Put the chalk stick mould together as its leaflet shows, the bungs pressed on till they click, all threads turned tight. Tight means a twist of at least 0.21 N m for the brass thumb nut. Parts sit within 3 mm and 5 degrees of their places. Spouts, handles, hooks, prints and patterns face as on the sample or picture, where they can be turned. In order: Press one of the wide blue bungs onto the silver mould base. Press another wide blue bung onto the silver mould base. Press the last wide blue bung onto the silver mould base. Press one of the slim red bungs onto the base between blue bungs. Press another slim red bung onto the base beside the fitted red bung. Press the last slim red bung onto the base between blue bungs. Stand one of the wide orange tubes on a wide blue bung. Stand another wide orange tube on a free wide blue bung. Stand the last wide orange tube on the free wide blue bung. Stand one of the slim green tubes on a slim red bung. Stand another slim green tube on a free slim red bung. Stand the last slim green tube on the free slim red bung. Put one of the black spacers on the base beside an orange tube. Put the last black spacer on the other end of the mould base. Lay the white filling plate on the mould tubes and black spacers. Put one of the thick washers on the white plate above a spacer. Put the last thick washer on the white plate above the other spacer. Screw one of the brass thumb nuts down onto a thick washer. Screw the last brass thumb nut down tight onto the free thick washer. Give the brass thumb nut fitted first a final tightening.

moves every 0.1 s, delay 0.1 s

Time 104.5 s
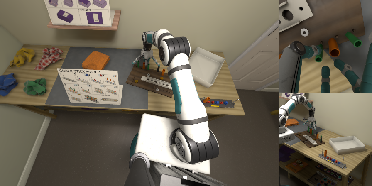C564 R512701423500600500511500599037t500474646i613464629m515522647r485521647l387463629e531588336 E512564

R495501503
hold
R501498499
hold
hold
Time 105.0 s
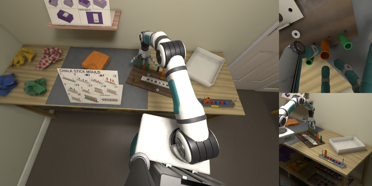C564 R508703426500600500512500599037t500474646i613464629m515522647r485521647l387463629e530592337 E512564

hold
R502499499
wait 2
R501498498
hold
R501499499
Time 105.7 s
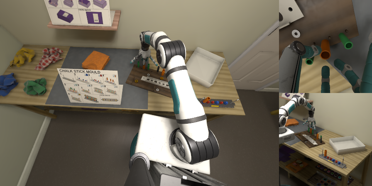C564 R509702426500600500512500599037t500473646i613464629m515522647r485521647l387463629e530592337 E512564

R501507499
R501515498
R501517498
R500513499m499498500r501499500
R500508499t500503501m497496500r503496500
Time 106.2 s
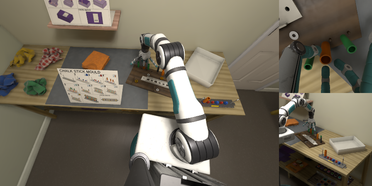C564 R509709426500600500512500599036t500473646i613464629m515521647r485521647l387463629e530596339 E512564

R501503498t500504501m497495500
R501500498t500504501m497495500r503495500
Rt500506500m496495500r503495500
Rt500506500m496495500r503495500
Rt500506499m496495499r503495499
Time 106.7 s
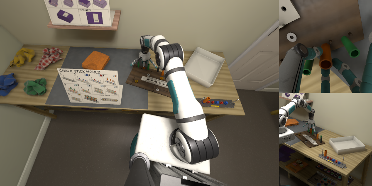C564 R509710426500600500512500599025t500478647i613464629m512516647r488516647l387463629e530597339 E512564

R501498499t500502499m499498499r501499499
R501491499t500508495i498500502m495493495r505494496l501500501
R501480499t500519489i495501505m490486490r510487491l503501503
R503467497t500528481i494502505m485479483r515479484l506502505
R507458495t500530478i494502505m484477481r516478481l508503507
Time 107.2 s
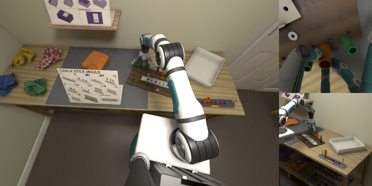C564 R509705425500600500512500599018t500482646i611464631m510514647r490514647l389464631e530591337 E512564

R514453491t500529479i494502505
R520452487i494502505l506502505
R528456482i494502505r515478482l506502505
R535462478i494502504
R540470475
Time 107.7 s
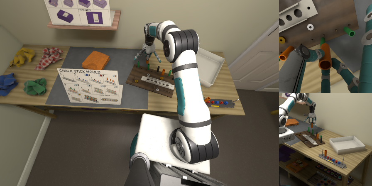C564 R519682419499600501512499599017t500483646i602467639m509514646r491514646l398467639e537570328 E512564

R543476474
R545482473i496501502
R546486472i495502503
R547491471
R548494470i496502502
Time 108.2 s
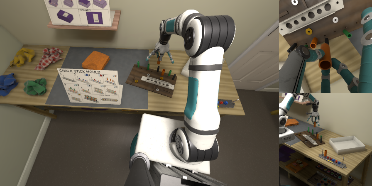C564 R539672407499600501512499599017t500483646i596469642m509514646r491514646l400468640e546557319 E512564

R548497471
R547499471
R547501471i497501501r515477482
R548502471
R548504471
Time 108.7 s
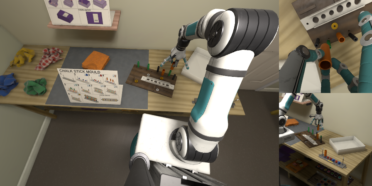C564 R567671391499600501512500599017t500483646i591471644m509514646r491514646l400468640e558548308 E512564

R547506471
R547507470
R547508471
R547509471
R546510472
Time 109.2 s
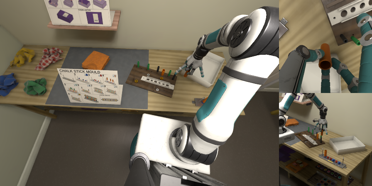C564 R589675377499600500512500599017t500483646i589471645m509513646r490514646l400468640e565546303 E512564

R546511471
R546512471
R546513471
R545514472
R545515473
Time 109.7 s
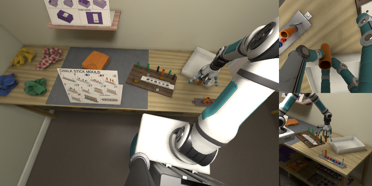C564 R616682361499600500512500599017t500483646i589471645m509513646r490514646l400468640e579548300 E512564

R545516472
R544517472
R544517473
R543519473
R541520474499501499500
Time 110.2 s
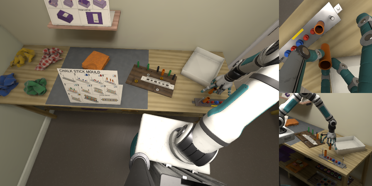C564 R640692347499600500512500599017t500483646i589471645m509513646r490514646l400468640e593555298 E512564

R536519477
R529517481
R520515487t500528480m485476481
R512512492
R505507496
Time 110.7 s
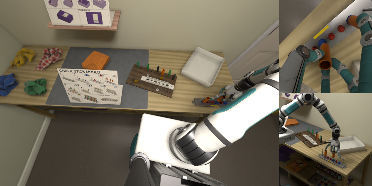C564 R655701337499600500512501599017t500483646i589471645m509513646r490514646l400468640e602562297 E512564

R501502498
hold
hold
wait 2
R498499500
R497499500
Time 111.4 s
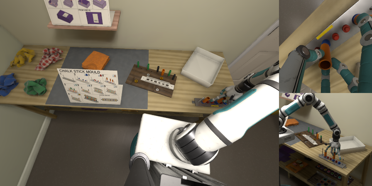C564 R657703336500600499512501599017t500483646i589471645m509513646r491514646l400468640e604563297 E512564

hold
hold
R500502499501500500500
R500504499502499501500
R500505499502497501500
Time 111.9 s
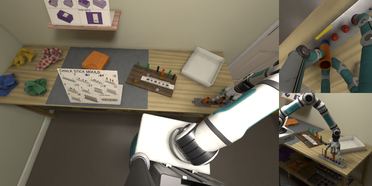C564 R657704337499600500512500599017t500483646i589471645m509513646r491514646l400468640e604563297 E512564

R499504499501495500500
R499505499500493499500
R499506499500492500500
R499508499500493500500
R499509499500495500500
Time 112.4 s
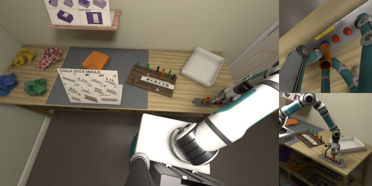C564 R657707337499600501500499600017t500483646i589471645m509513646r491514646l400468640e606565298 E512564

R498509499
R498508499
R498504499
R499502499
R499501499
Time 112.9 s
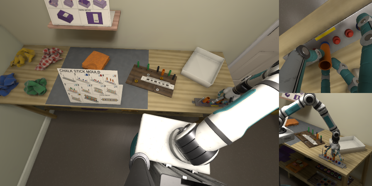C564 R657708337499600501498499600017t500483646i589471645m509513646r491514646l400468640e606566298 E512564

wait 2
R499500499t500515492m492487492r508487492
Rt500499500m500499500r500499500
R499499499m500501500r500501500
Rm500501500r500501500
Rt500500499m500501499r500501499
Rr500501499
Rt500496499i502499499m503504499r497504499l499500499
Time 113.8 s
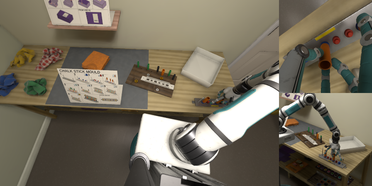C564 R657707337499600501498499600022t500480646i589471645m510515647r489516646l400468640e606565298 E512564

R499494499t500492500i511496494m506507500r495506500l493498495
R499482499i516495491l490497492
R493473504500501500500t500497501i515495490m503504501r497503501
R479472512500502500500i512496491l493497494
R466477521500503500500i509497492l495498495
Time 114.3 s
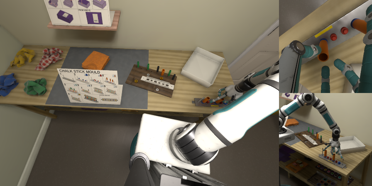C564 R653699339499600501500499600037t500473646i606466635m516522647r485521646l391465633e600559297 E512564

R458484527500504500500m500499500
R454491530499504500500i504498496
R453495530500504500500
R453497530500504500500l498499498
R453498529500504501500i501500500
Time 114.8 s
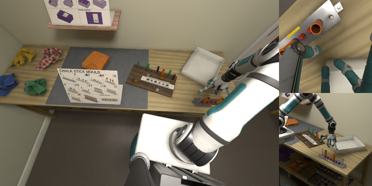C564 R629694355500600501507499600036t500474647i612463629m516521647r484521647l391465633e587554303 E512564

R453499530500504501500
R454500530501505500500l496499496
R454501530501505500500
R453502530500504501500
R453503530500504501500l497499498
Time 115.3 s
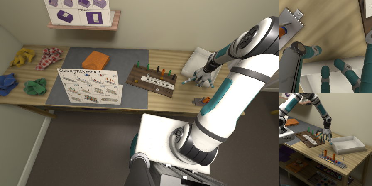C564 R605694371500600500515500599036t500474647i613463629m516521647r484521647l391464632e576555311 E512564

R454503530500504500500
R454503530500504500500l496499496
R454504530501504501500l498499498
R454505530501504501500
R454505529500504500500
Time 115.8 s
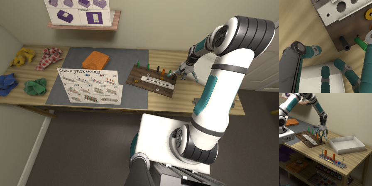C564 R582697386500600500522500597036t500474647i613463629m516521647r484521647l387463629e566558318 E512564

R455505529500505500500
R456506529501505501500
R459506527501504501500
R464506523500503500500
R472506518500502500500
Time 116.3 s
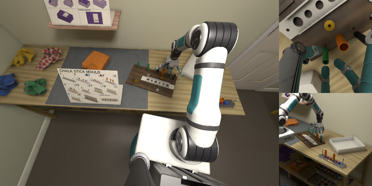C564 R557700403501600500531500595036t500474647i613463629m516521647r484521647l387463629e553568328 E512564

R481506512
R489504507501501501500
hold
hold
hold
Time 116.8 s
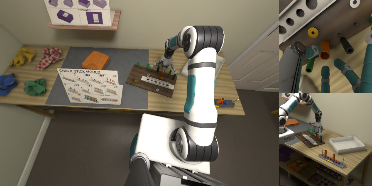C564 R551703407500600500532500595036t500474647i613463629m516521647r484521647l387463629e550572330 E512564

hold
hold
R502499498
R503499498
hold
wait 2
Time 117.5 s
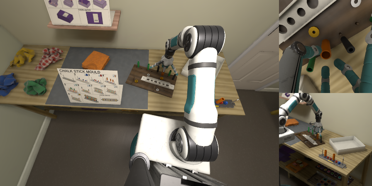C564 R552703407500600500532500595036t500474647i613463629m516521647r484521647l387463629e551571330 E512564

R500508499
R500517499
R500518499
R500513499t500502500m499499500r501499500
R501507499t500505500m497496500r503496500
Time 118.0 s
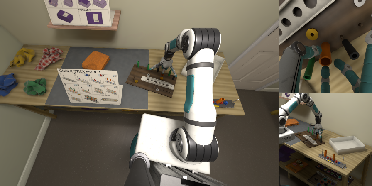C564 R551709407500600500532500595036t500474647i613463629m516521647r484521647l387463629e551575332 E512564

hold
R501500499t500505500m497496500r503496500
Rt500505500m497496500r503496500
Rt500505500m497496500r503496500
Rt500505500m496496500r503496500
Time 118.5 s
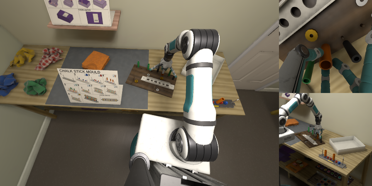C564 R552710407500600500532500595023t500481647i613463629m512516647r488516647l387463629e551576333 E512564

R501497499t500501499m499499499r501499499
R501489498t500509495i499500501m494493495r505493495l502501502
R502478498t500520487i496501504m489485489r511485489l505502504
R506466496t500529479i493502506m484478482r516478482l506502505
R513459492t500529479i493503506m484478482r516478482l506502505
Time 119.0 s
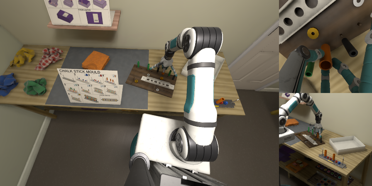C564 R553702406500600500532500595019t500484646i610464632m511514646r489515646l392465633e551571330 E512564

R523458486500499500500i494502505r517478482l506502505
R533463480500498500500t500527481i494502505l506502505
R541470476500498500500i494502505l506502504
R544475474499498500500i494502504l506502504
R546480473499498500500t500524483i497501502m484481484r515479484l506502504
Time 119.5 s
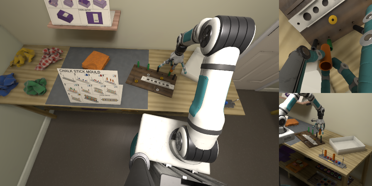C564 R568686397500600501530499595018t500484645i602467639m511514646r489515646l399467639e557559320 E512564

R547484472499498500500t500527481m483479483r516477482l507502504
R547488472500498500500t500525483i497501502m484481484r515479484l507502504
R547490472500498499500t500522485m485483486r514481485
R548492471500497499500t500521486m486483487r514481486l504502502
R549493471t500523485m485482486r515480485l503501501
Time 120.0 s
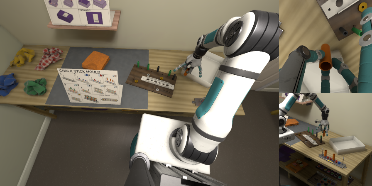C564 R595678382500600501525499597018t500484645i597469642m511514646r489515646l408470644e568550308 E512564

R548495471499498500500t500526482m484480484r516478483l503501501
R548497472499498500500t500527481m483479483r517478482
R548499472500498500500
R548500471500497499500
R548502471
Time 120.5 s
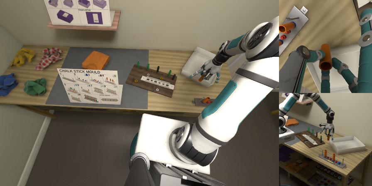C564 R618677368499600500522500598018t500484645i596469642m511514646r489515646l411471645e576549302 E512564

R548504471500498499500
R548505472500498500500
R547506472500497500500
R547509472
R546512472500498499500
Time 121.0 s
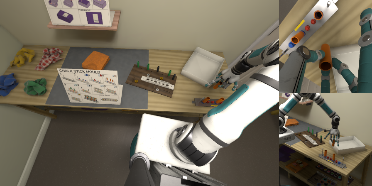C564 R646681352499600500517500599018t500484645i596469642m511514646r489515646l411471645e591553297 E512564

R545515472500498499500
R544517473499498499500t500526481m482479482r517477481
R542522475499498499500
R538526477500498499500
R529529482
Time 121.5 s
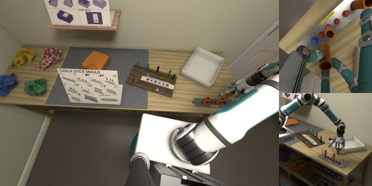C564 R669692339499600500513500599018t500484645i596469642m510514646r489515646l411471645e605563295 E512564

R519528488
R510523493500499499500
R503516497
R500508499
hold
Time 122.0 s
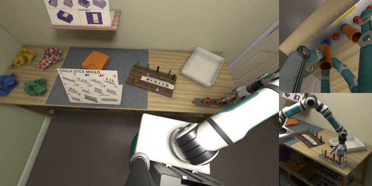C564 R675703335500600500512500599018t500484645i596469642m510514646r489515646l411471645e612571296 E512564

R499499499
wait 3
R498499500
R497498500
hold
hold
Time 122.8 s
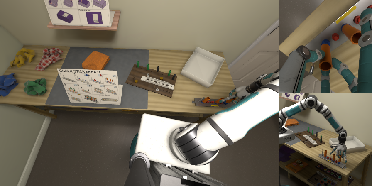C564 R675703335500600500512500599018t500484645i596469642m510514646r489515646l411471645e611571296 E512564

hold
R498501498502500500500t500526482m481480482r518478481
R498502498503500499500
R498502498
R499502499
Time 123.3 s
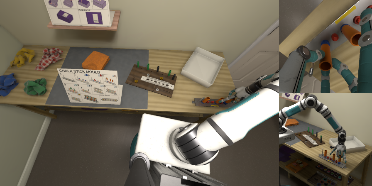C564 R674704335501600502512497599018t500484645i596469642m510514646r489515646l411471645e612570295 E512564

R499503499500498500500
R499504499500495500500
R499505499500493500500
R499506499500492500500
R499508499500493500500
